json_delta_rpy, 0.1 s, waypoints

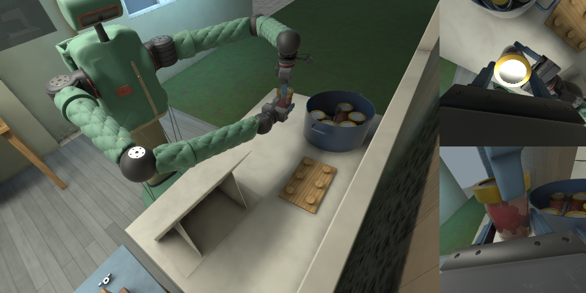R 663 487 990, -17 97 -14, 98 18 0, 68. L 665 480 1064, 0 0 -100, 49 -87 0, 71. Base. Camera 1180 -261 1621, -60 40 -70, 66 74 -14

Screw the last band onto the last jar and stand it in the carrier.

{"right": {"position": {"x": 0.3, "y": -0.4, "z": 0.5}, "rotation": {"roll": 0.2, "pitch": 0.0, "yaw": -0.1}, "grip": 0.56}, "left": {"position": {"x": 0.5, "y": 0.3, "z": 0.9}, "rotation": {"roll": -0.1, "pitch": 0.0, "yaw": -28.0}, "grip": 0.55}, "base": {"forward": -0.1, "left": 0.0, "turn_left": 0.0}}
